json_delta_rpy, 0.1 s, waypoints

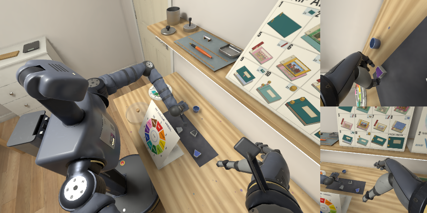R 526 -257 526, -8 57 -82, 99 15 0, 96, tips 15 -12 123, 21 106 124, 4 106 125, -13 107 122, -28 104 102. L 526 265 38, -17 46 -87, -93 -36 0, 24, tips 15 -20 124, 15 -74 125, 7 -44 74, -10 -40 66, -22 -39 59. Camera 331 -354 915, 5 63 -78, 98 -20 -10

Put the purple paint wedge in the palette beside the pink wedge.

{"right": {"position": {"x": 0.2, "y": 0.4, "z": 0.0}, "rotation": {"roll": 0.3, "pitch": 0.2, "yaw": 0.1}, "thumb": {"thumb_x": -0.1, "thumb_y": 0.1, "thumb_z": 0.0}}, "left": {"position": {"x": 0.0, "y": 0.0, "z": -10.0}, "rotation": {"roll": 0.0, "pitch": -0.1, "yaw": 0.0}, "grip": 0.18, "thumb": {"thumb_x": 0.6, "thumb_y": -4.3, "thumb_z": -0.5}, "index": {"index_x": 0.6, "index_y": 5.3, "index_z": -0.5}, "middle": {"middle_x": 0.0, "middle_y": 0.0, "middle_z": 0.1}, "ring": {"ring_x": 0.0, "ring_y": 0.0, "ring_z": -1.0}, "little": {"little_x": 0.9, "little_y": -0.1, "little_z": -0.4}}}
